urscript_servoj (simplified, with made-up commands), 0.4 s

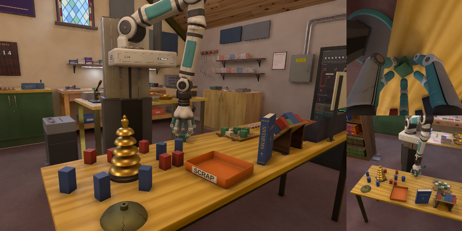R joints -44 62 129 -2 -11 72, 269 207 756, -1 0 -100, 90 -44 -1, 45, tips 0 -30 147, 29 -9 147, 18 25 147, -19 25 146, -30 -10 146. Torso joints 813. Camera 1189 -279 1055, -89 41 -19, 42 91 2
servoj([-0.7733, 1.0780, 2.2493, -0.0281, -0.1837, 1.2558])
rq_move(182)
set_thumb([0.000, -0.030, 0.147])
set_index([0.029, -0.009, 0.147])
set_middle([0.018, 0.025, 0.147])
set_ring([-0.019, 0.025, 0.146])
set_little([-0.030, -0.010, 0.146])
set_torso([0.813])

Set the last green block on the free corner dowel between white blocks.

servoj([-0.7733, 1.0857, 2.2424, -0.0282, -0.1858, 1.2561])
rq_move(206)
set_thumb([0.000, -0.022, 0.147])
set_index([0.021, -0.006, 0.147])
set_middle([0.013, 0.018, 0.147])
set_ring([-0.014, 0.019, 0.146])
set_little([-0.023, -0.007, 0.146])
